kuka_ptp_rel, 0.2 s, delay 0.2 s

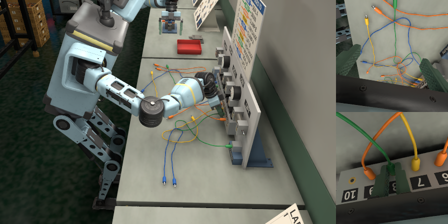R joints 98 37 -72 88 55 -77 49, 662 -217 64, 48 1 -88, 0 100 1, 12. L joints 129 74 -81 112 118 -96 -48, 414 328 240, -2 -35 -94, 100 -2 -1, 110. Torso joints 414. Base. Camera 387 -1339 912, 1 80 -60, 100 0 2

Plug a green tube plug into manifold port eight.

R: PTP_REL {A1 -0.06, A2 0.14, A3 0.02, A4 0.36, A5 -0.07, A6 -0.04, A7 0.18}
R: GRIP(28.5)
L: PTP_REL {A1 0.02, A2 0.04, A3 0.01, A4 0.06, A5 0.01, A6 0.00, A7 0.03}
